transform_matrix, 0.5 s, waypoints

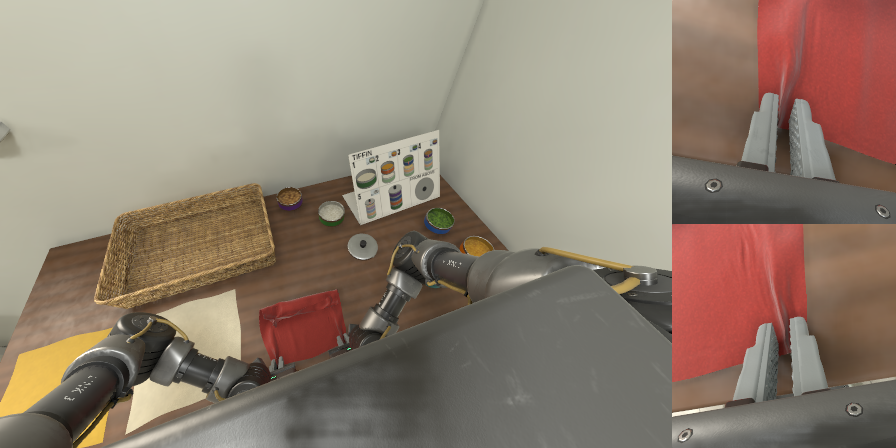R 243 -89 17, 59 1 -81, 2 -100 0, 12. L 245 116 17, 59 1 -81, 2 -100 0, 11. Base. Camera 119 -24 816, 56 -19 -81, -32 -95 0
right matrix: 0.810 0.016 0.586 0.243 0.011 -1.000 0.012 -0.089 0.586 -0.003 -0.810 0.017; gripper: 0.012
left matrix: 0.806 0.022 0.592 0.245 0.016 -1.000 0.014 0.116 0.592 -0.002 -0.806 0.017; gripper: 0.011
base: 0.000 0.000 0.000

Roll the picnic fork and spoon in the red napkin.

right matrix: 0.808 0.015 0.588 0.243 0.011 -1.000 0.011 -0.085 0.589 -0.002 -0.808 0.016; gripper: 0.002
left matrix: 0.808 0.022 0.589 0.245 0.017 -1.000 0.013 0.113 0.589 0.000 -0.808 0.016; gripper: 0.003
